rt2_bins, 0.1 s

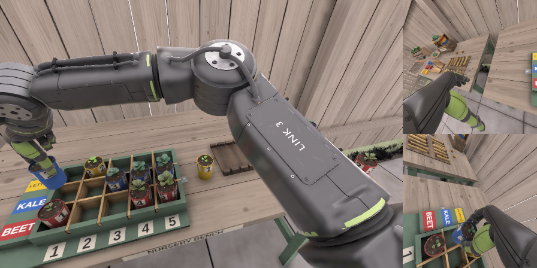R 504 178 978, -1 0 -100, 81 59 0, 44, tips 15 17 125, 21 78 126, 4 76 127, -10 40 66, -22 39 60. L 351 462 1037, 1 -1 -100, -82 -58 0, 96, tips 15 12 123, 21 -106 124, 4 -106 125, -13 -107 122, -28 -104 102. Base. Head -25 38. Camera 100 -31 1286, 72 -33 -61, -42 -91 0

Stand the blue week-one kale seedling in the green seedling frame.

0 128 128 121 128 128 128 177 128 128 128 128 128 128 128 128 128 128 128 128 128 128 128 128 128 128 128 128 128 0 128 128 128 128 128 128 128 128 128 128 128 128 128 128 128 128 128 128 128 128
